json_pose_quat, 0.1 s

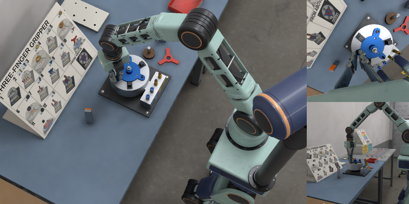R 547 -3 130, 0 0 -100, -58 -82 0, 8. Base. Camera 49 682 1849, 17 -35 -92, -89 -47 1
{"arm": {"position": [0.547, -0.003, 0.130], "rotation": [0.000, -0.953, 0.302, 0.002], "gripper": 0.008}, "base": [0.000, 0.000, 0.000]}

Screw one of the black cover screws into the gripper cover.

{"arm": {"position": [0.548, -0.004, 0.129], "rotation": [0.000, -0.908, 0.420, 0.002], "gripper": 0.000}}
